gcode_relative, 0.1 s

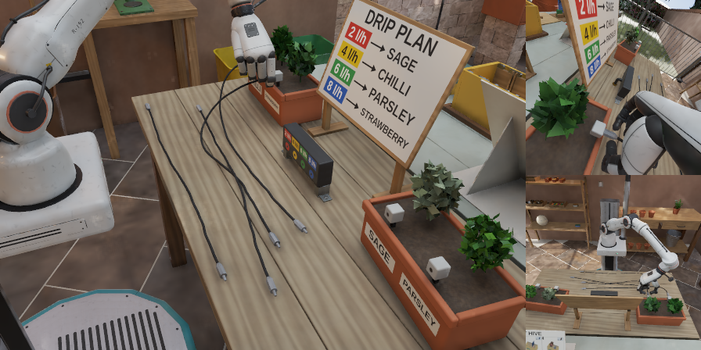R 683 316 127, 16 14 -98, -9 -98 -15, 12, tips 24 42 155, 25 89 156, 9 63 94, -14 59 83, -31 57 75. Base. Camera 211 -817 683, 31 75 -59, 92 -38 0

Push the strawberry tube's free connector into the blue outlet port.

G91 G1 X0.0 Y0.0 Z0.0 A0.0 B0.0 C0.0 S13.3
M100 (thumb) 0.2 1.0 0.9
M100 (middle) -1.0 0.3 4.9
M100 (ring) 0.3 -1.4 -0.5
M100 (little) 0.1 0.4 -1.0
